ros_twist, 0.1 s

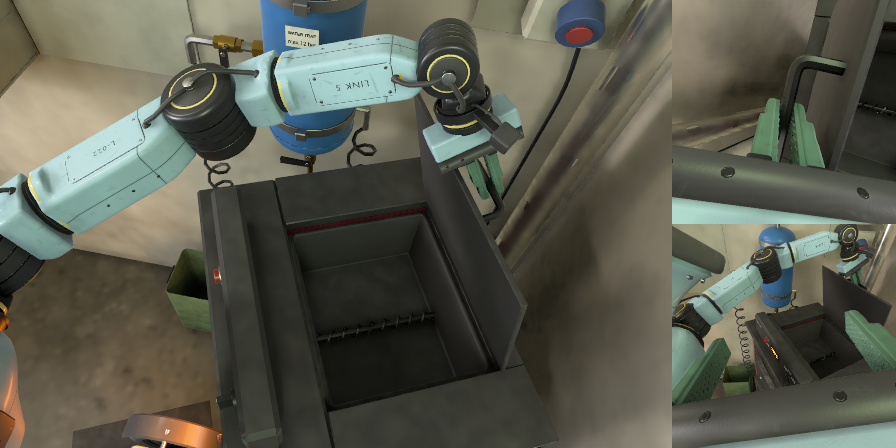R 280 -75 1641, 7 97 -23, 96 -1 27, 110. L 641 463 1435, 51 -9 -86, -82 -36 -45, 11. Camera 471 -1 1941, -5 57 -82, 98 18 6

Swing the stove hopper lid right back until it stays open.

right_twist: {linear: {x: 0.000, y: -0.001, z: 0.000}, angular: {x: 0.00, y: 0.00, z: 0.00}}
right_gripper: {position: 0.110}
left_twist: {linear: {x: 0.035, y: 0.014, z: 0.008}, angular: {x: 0.04, y: -0.08, z: -0.05}}
left_gripper: {position: 0.026}
